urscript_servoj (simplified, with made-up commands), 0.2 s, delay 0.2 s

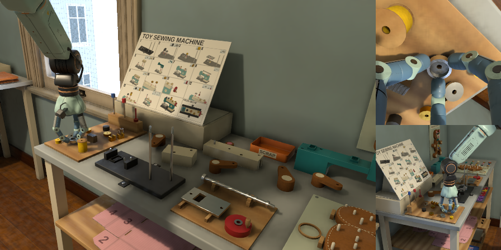R joints -30 47 81 -6 45 -65, 486 301 24, 0 0 -100, -16 99 0, 25, tips 0 -19 146, 18 10 146, -18 10 146. Torso joints 271. Base. Camera -25 -501 435, 77 52 -37, 58 -82 5
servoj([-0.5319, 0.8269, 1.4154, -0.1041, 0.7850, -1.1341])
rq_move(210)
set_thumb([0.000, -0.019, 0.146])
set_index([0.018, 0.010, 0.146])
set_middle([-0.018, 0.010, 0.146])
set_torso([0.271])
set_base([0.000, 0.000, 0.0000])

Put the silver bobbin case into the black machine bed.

servoj([-0.5339, 0.8062, 1.4196, -0.1026, 0.8024, -1.1345])
rq_move(236)
set_thumb([0.000, -0.016, 0.145])
set_index([0.014, 0.008, 0.144])
set_middle([-0.013, 0.008, 0.144])
